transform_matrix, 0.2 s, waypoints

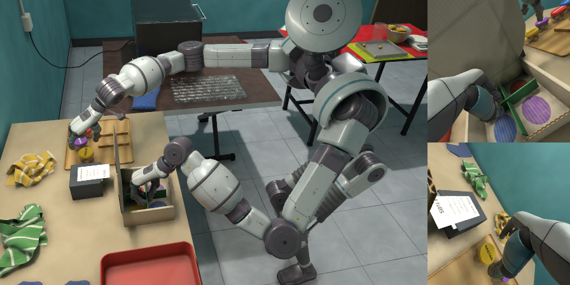R 997 -133 107, 13 -26 -96, 91 41 1, 49, tips 21 11 153, 21 105 155, 9 54 93. L 780 150 45, 1 3 -100, -100 5 -1, 0, tips 22 -49 153, 31 -67 154, 5 -66 155. Base. Camera 803 1108 1047, -21 -76 -62, -97 22 5
right matrix: -0.386 0.913 0.129 0.997 0.875 0.407 -0.262 -0.133 -0.292 0.012 -0.956 0.107; gripper: 0.049; thumb: 0.021 0.011 0.153; index: 0.021 0.105 0.155; middle: 0.009 0.054 0.093
left matrix: -0.048 -0.999 0.007 0.780 -0.999 0.049 0.025 0.150 -0.025 -0.005 -1.000 0.045; gripper: 0.000; thumb: 0.022 -0.049 0.153; index: 0.031 -0.067 0.154; middle: 0.005 -0.066 0.155
base: 0.000 0.000 0.000

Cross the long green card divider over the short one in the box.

right matrix: -0.387 0.913 0.129 0.997 0.875 0.407 -0.262 -0.133 -0.292 0.011 -0.956 0.106; middle: 0.009 0.054 0.092
left matrix: -0.048 -0.999 0.004 0.780 -0.998 0.048 0.034 0.149 -0.034 -0.002 -0.999 0.039; thumb: 0.024 -0.070 0.145; index: 0.030 -0.055 0.149; middle: 0.006 -0.057 0.150
